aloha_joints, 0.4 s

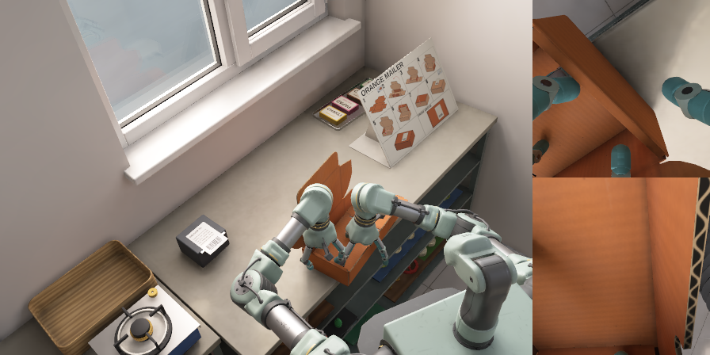R joints 59 13 -54 89 111 -134 -62, 519 -30 17, -1 14 -99, -99 13 3, 142, tips 0 -84 146, 71 41 147, -73 42 145. L joints 73 21 -65 93 128 -140 52, 517 88 81, 0 0 -100, -37 93 0, 73, tips 0 44 147, 38 -22 147, -38 -22 147. Torso joints 264. Base. Camera -311 405 1291, 70 -17 -70, -35 -93 -13
[1.274, 0.358, -1.137, 1.625, 2.228, -2.440, 0.901, 0.51, 0.000, 0.044, 0.147, 0.038, -0.022, 0.147, -0.038, -0.022, 0.147, 1.034, 0.229, -0.951, 1.545, 1.940, -2.347, -1.086, 1.00, 0.000, -0.084, 0.146, 0.071, 0.041, 0.147, -0.073, 0.042, 0.145, 0.264, 0.000, 0.000, 0.000]

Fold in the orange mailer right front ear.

[1.314, 0.361, -1.155, 1.622, 2.265, -2.437, 0.915, 0.57, 0.000, 0.048, 0.147, 0.042, -0.024, 0.147, -0.042, -0.024, 0.147, 1.074, 0.200, -1.022, 1.471, 1.979, -2.384, -1.047, 0.94, 0.000, -0.071, 0.151, 0.071, 0.041, 0.146, -0.071, 0.041, 0.146, 0.263, 0.000, 0.000, 0.000]
